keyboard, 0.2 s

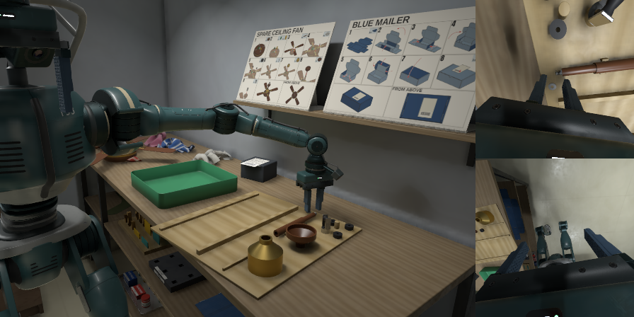R -283 54 436, 0 100 0, -70 0 -72, 110. L 247 441 1021, 0 100 -1, -92 0 -39, 32. Base. Camera 477, 0 26 96, 100 -1 0

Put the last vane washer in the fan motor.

L> a8 w21
